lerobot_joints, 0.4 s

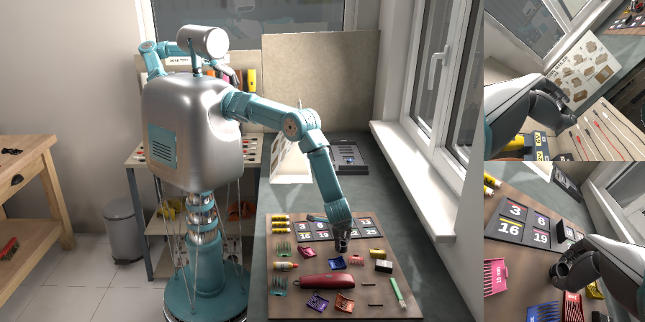R joints 57 103 -145 65 45 60 34, 51 -674 32, 0 0 -100, 98 21 0, 31, tips 15 24 124, 21 69 125, 4 70 125. L joints 140 63 -112 132 108 -54 13, 372 160 353, 0 0 -100, -58 82 0, 30, tips 15 -25 125, 21 -69 125, 4 -69 125. Torso joints 327. Base. Camera -927 -1205 878, 64 64 -44, 69 -72 -5
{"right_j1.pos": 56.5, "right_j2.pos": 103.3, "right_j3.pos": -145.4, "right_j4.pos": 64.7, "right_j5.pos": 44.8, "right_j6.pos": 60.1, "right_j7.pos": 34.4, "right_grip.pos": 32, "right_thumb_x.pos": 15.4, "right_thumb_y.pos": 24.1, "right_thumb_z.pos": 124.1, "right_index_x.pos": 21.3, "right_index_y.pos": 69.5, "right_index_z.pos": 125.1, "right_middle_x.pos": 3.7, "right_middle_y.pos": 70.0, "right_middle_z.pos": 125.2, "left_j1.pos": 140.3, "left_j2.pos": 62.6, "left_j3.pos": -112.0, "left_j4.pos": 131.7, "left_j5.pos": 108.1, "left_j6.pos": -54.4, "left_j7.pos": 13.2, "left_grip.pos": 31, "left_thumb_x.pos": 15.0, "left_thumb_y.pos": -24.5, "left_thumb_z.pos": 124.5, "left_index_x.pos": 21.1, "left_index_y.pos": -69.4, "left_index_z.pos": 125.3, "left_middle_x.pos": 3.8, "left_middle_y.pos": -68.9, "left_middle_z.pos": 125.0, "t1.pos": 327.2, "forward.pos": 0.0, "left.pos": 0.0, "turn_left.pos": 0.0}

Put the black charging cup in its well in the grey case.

{"right_j1.pos": 53.4, "right_j2.pos": 105.9, "right_j3.pos": -139.9, "right_j4.pos": 66.8, "right_j5.pos": 41.6, "right_j6.pos": 59.1, "right_j7.pos": 35.8, "right_grip.pos": 16, "right_thumb_x.pos": 16.2, "right_thumb_y.pos": 37.8, "right_thumb_z.pos": 121.3, "right_index_x.pos": 21.1, "right_index_y.pos": 62.0, "right_index_z.pos": 123.5, "right_middle_x.pos": 3.9, "right_middle_y.pos": 65.3, "right_middle_z.pos": 123.8, "left_j1.pos": 140.3, "left_j2.pos": 62.8, "left_j3.pos": -112.0, "left_j4.pos": 131.8, "left_j5.pos": 108.1, "left_j6.pos": -54.4, "left_j7.pos": 13.2, "left_grip.pos": 31, "left_thumb_x.pos": 15.2, "left_thumb_y.pos": -23.8, "left_thumb_z.pos": 124.6, "left_index_x.pos": 21.1, "left_index_y.pos": -68.8, "left_index_z.pos": 125.3, "left_middle_x.pos": 3.8, "left_middle_y.pos": -69.0, "left_middle_z.pos": 125.0, "t1.pos": 327.2, "forward.pos": -0.1, "left.pos": 0.0, "turn_left.pos": 0.0}
